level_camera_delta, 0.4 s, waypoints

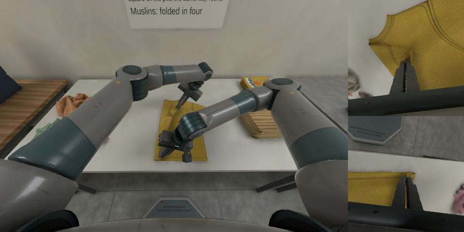R -56 541 230, -45 89 0, -89 -45 1, 5. L 27 525 535, -44 90 0, 79 39 -48, 3. Base. Head 0 49. Camera 574, 0 75 66, 100 0 0

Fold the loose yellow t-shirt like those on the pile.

R501504500500500503502 L503518500497508503497 B500500500 E500499
